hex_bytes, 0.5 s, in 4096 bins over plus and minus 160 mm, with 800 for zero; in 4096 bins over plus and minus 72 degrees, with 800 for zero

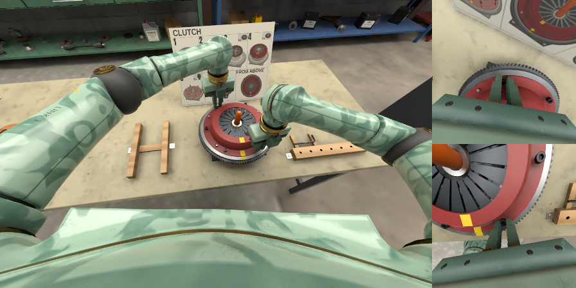R 153 446 240, 0 100 0, 96 -1 30, 12. L 7 445 439, 0 100 0, 95 0 30, 11. Base. Camera 528, 0 87 49, 100 0 0

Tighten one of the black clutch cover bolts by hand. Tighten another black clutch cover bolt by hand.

81182880A7FD8083E9C0F7ED7CE7FC7FB8063E2C39800800800
